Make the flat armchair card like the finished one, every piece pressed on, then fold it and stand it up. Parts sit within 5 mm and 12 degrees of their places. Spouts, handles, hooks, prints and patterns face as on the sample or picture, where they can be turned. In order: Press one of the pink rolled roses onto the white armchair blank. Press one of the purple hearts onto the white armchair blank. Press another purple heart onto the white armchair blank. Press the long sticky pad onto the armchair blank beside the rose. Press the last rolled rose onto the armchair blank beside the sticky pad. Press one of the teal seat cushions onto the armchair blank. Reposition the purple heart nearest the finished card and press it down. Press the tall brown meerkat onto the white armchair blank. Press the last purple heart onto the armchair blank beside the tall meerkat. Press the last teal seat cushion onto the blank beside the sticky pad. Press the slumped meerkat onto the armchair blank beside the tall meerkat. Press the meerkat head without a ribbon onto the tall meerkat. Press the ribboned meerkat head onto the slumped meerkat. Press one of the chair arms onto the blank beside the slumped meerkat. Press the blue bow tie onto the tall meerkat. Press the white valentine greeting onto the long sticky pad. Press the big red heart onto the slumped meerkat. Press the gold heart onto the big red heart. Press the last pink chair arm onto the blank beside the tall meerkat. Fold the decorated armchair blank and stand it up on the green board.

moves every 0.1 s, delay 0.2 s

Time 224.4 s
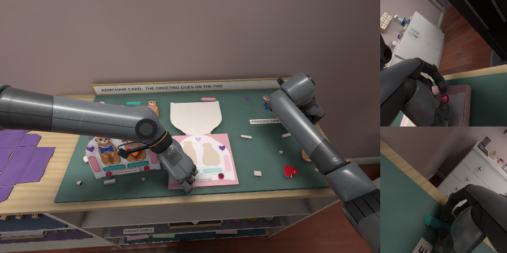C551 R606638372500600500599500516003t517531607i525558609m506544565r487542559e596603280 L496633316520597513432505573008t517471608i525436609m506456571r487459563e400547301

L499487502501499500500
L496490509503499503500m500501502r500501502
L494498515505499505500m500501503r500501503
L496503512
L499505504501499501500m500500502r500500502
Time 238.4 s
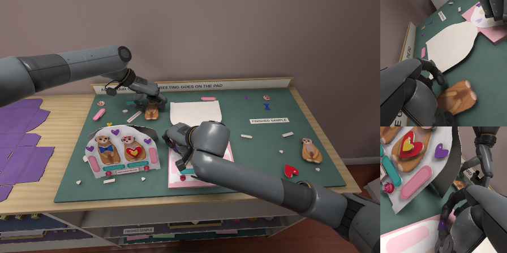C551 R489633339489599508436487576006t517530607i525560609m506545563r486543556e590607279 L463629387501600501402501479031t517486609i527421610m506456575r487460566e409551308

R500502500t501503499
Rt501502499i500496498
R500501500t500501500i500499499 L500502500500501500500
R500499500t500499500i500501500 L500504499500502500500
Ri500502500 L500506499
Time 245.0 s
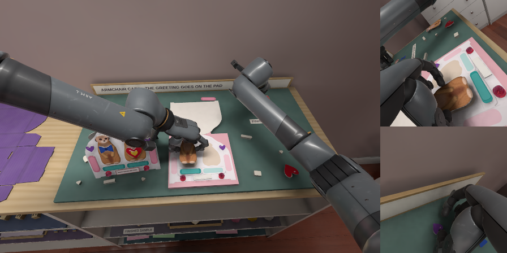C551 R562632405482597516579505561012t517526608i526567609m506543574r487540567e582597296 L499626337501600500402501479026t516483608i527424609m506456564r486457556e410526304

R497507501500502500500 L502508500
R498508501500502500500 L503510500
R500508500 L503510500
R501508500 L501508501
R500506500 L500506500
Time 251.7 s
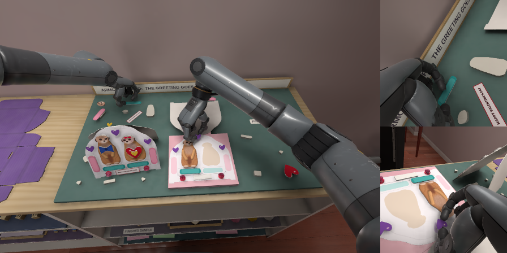C551 R506632351518597484421505439005t518530608i525559609m506544568r487542560e571586309 L437630395495599489456488411013t518474607i526433609m506456575r487460567e407536305

L500507500
L499505499
L497503498
L495501497
L491501494
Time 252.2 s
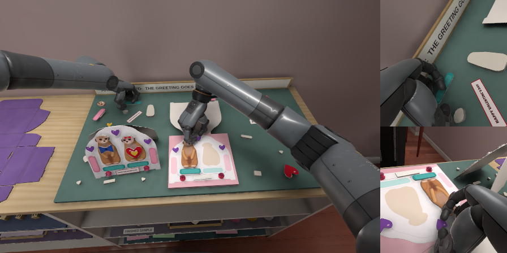C551 R506634351518597484421505438005t517530608i525559609m506544568r487542560e571586308 L437634395495599489456488411013t518474607i526433609m506456575r487460567e407538306

L488501492
L487500491
L487500491
Rt501504498 L487500492e493497494
L488501492e495496495
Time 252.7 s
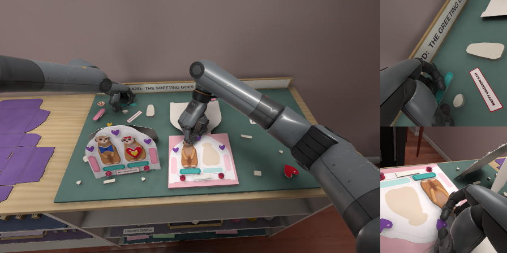C551 R507634351518597484421504438005t517530608i525559609m506544568r487542560e571586308 L432634392495599489456488411013t518474607i526433609m506456575r487460567e403537303

Rt501505497i500496498m500500499r500500499 L487500492
Rm500500498 L488500492
R500501500r500500498 L492500495
Rt501505498m500500498
Rm500500499
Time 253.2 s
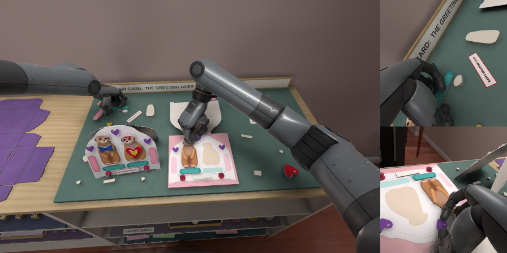C551 R507633351518597484421504438005t518530608i525559609m506544567r487542560e571586308 L425633387495599489456488411013t518474607i526433609m506456575r487460567e399535299

hold
hold
hold
R500500500t500502499i500498499
Rt500501500i500500501
R500499500t500499500i500501500
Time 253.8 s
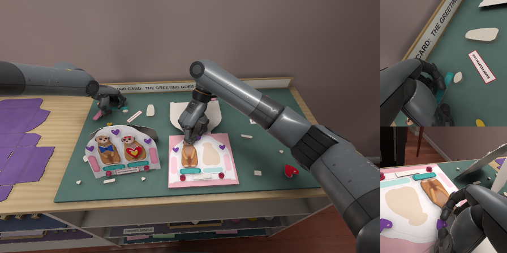C551 R507633351518597484421504438006t517530608i525559609m506544566r487542558e571586308 L424633387495599489456488411013t518474607i526433609m506456575r487460567e399535299

Rt500498500i500502500
R500495500t500497500i500503500
R501492501t500499500i500504500m500499504r500499504
R507494507502499497500m500500506r500499505
R511498512504498495500t500501500m500500506r500499506
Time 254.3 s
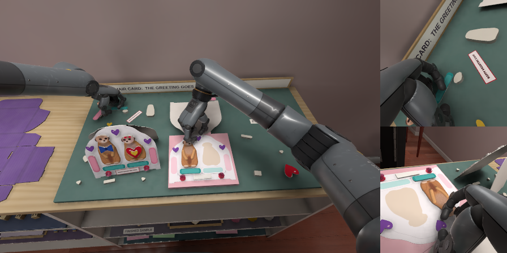C551 R507632351518597484421505438009t517528608i525561609m506544566r487542558e571586308 L424633387495599489456488411013t518474607i526433609m506456575r487460567e399535299

R508502509503499496500m500500505r500499505
R503505503m500500504
R500506500
R500506499
R500504500
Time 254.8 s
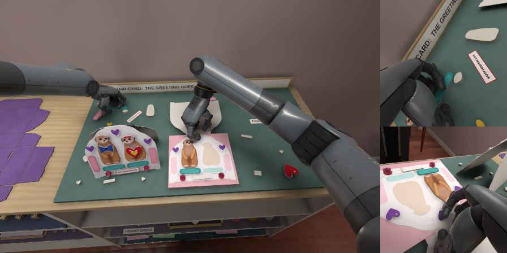C551 R510632354523596488423511438009t517528608i525564609m506544574r487540566e571584310 L424633387495599489456488411013t518474607i526433609m506456575r487460567e399535299

hold
hold
R501498501t500497500i501505502 L500495501t500498500i500502500
R504491500t500491501i501512501 L500488499501502500500i500502499m500500499r500500499
R519483496t500488501i502518500e522490499 L501479491505509500500t500496499i500504498m500500497r500500497
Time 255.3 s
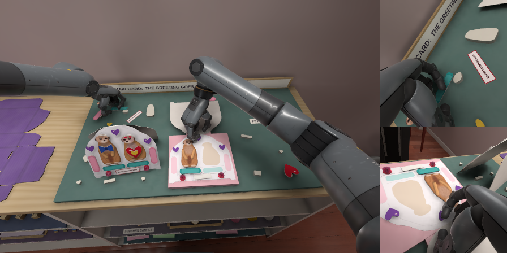C551 R510633354523597488423511437008t517528608i525563608m506544575r487540566e570584310 L424633387494599489456488411013t518474607i526433609m506456575r487460567e399535299

R536480492t500485506i501516506e539485495 L503474482508515500500
R551486488t500488506e548486488 L516475477511515499500t500501500i500500501m500500501r500500501
R559494486e550486482 L529481480512510496500t500499500i500501500m500501500r500500501e486490478
R561499487i500500501e546488478 L533491495506496492500t500499500i500502500m500500497r500499498e491504490
R560500489499502501500t500499500e542492474 L528499510500482488500t500501501i500499501m500500501r500500501e495519502
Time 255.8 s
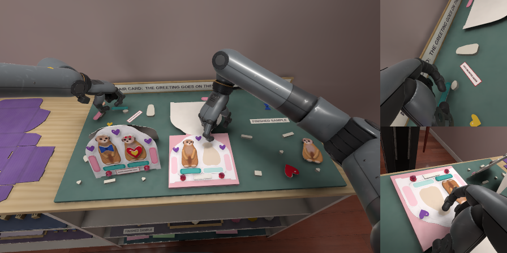C551 R528626351524597489423512438036t517511613i527583615m506544575r487540566e585579307 L429622380494600505439500420009t518471607i526436608m506456574r487460565e392529289

R559501490501512503500e545494464 L512504518497476487500
R558500489503524505500e548491454 L494506519495474488500i500498501
R558500487504529507500e546489445 L486506516494473490500
R558499487505530507500e539487443 L484507512494472492500
R558500487505530506500 L483510510494472493500
